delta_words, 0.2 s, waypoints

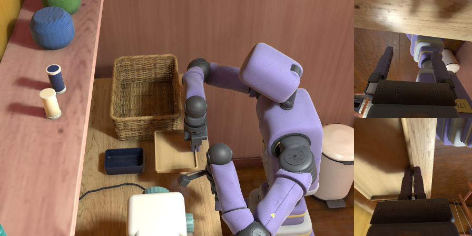R 35 1022 909, 0 100 0, 100 0 6, 4. L 91 1031 733, 0 100 0, -6 0 100, 68. Camera 1138, -2 70 71, 100 2 0

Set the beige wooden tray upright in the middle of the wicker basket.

R left 6 up 45 away 12 tipaway 0 close 4 L right 0 tipaway 0
